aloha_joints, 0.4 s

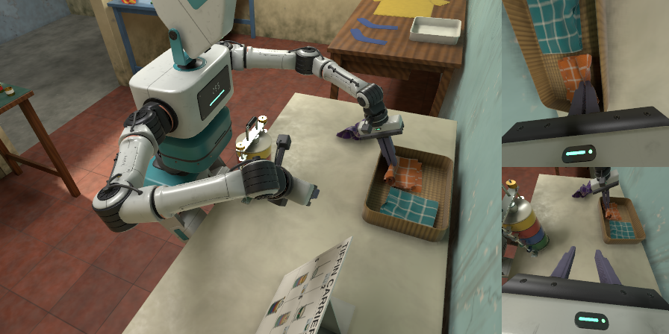R joints 100 65 -86 88 -50 77 -54, 506 -237 228, 14 69 -71, 98 -20 0, 49. L joints 87 20 -88 59 70 -69 -50, 705 153 54, 43 -1 -90, -90 3 -43, 3. Torso joints 286. Base. Camera 661 -837 855, -33 67 -66, 92 39 -6
[1.510, 0.347, -1.531, 1.024, 1.229, -1.212, -0.876, 0.03, 1.752, 1.137, -1.493, 1.541, -0.871, 1.344, -0.945, 0.38, 0.286, 0.000, 0.000, 0.000]

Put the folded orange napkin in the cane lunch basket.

[1.526, 0.341, -1.577, 1.005, 1.284, -1.196, -0.885, 0.00, 1.751, 1.135, -1.489, 1.539, -0.872, 1.347, -0.943, 0.38, 0.285, 0.000, 0.000, 0.000]
